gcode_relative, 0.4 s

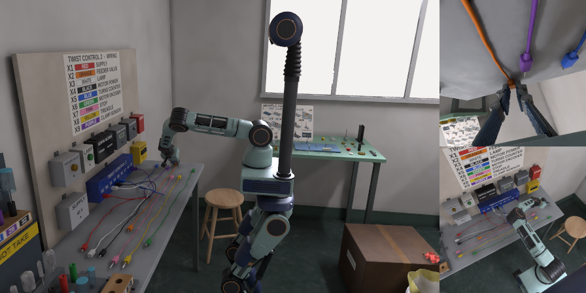R 533 -432 27, -1 -77 -64, 100 -1 0, 15. Base. Camera 44 1430 744, 11 -95 -30, -99 -12 2

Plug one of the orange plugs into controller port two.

G91 G1 X0.1 Y0.0 Z11.0 A0.0 B0.0 C1.5 S0.0
